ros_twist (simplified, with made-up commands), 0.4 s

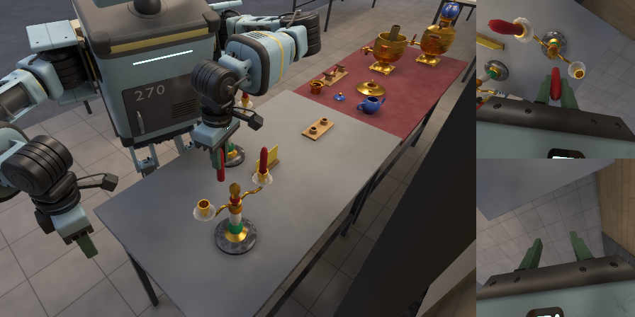R 497 -323 1042, 1 -1 -100, 99 14 1, 54. L 466 0 1082, -1 1 -100, 49 -87 -1, 19. Base. Camera 932 -219 1565, -64 37 -68, 50 87 0

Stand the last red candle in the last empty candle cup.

right_twist: {linear: {x: 0.000, y: 0.000, z: 0.000}, angular: {x: 0.00, y: 0.00, z: 0.00}}
right_gripper: {position: 0.054}
left_twist: {linear: {x: 0.060, y: -0.142, z: -0.009}, angular: {x: 0.00, y: 0.00, z: 0.00}}
left_gripper: {position: 0.011}
cmd_vel: {linear: {x: 0.000, y: 0.000}, angular: {z: 0.000}}
